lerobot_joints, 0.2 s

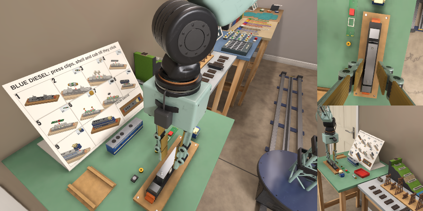R joints 40 58 75 0 46 -40, 755 -609 87, 0 0 -100, 0 100 0, 36. Torso joints 248. Camera 1024 -483 505, -66 -42 -62, -54 84 1
{"j1.pos": 40.0, "j2.pos": 58.4, "j3.pos": 75.3, "j4.pos": -0.1, "j5.pos": 46.3, "j6.pos": -39.9, "grip.pos": 21, "t1.pos": 248.0}

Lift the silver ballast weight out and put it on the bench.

{"j1.pos": 40.0, "j2.pos": 58.8, "j3.pos": 75.6, "j4.pos": 0.0, "j5.pos": 45.6, "j6.pos": -40.0, "grip.pos": 21, "t1.pos": 248.0}
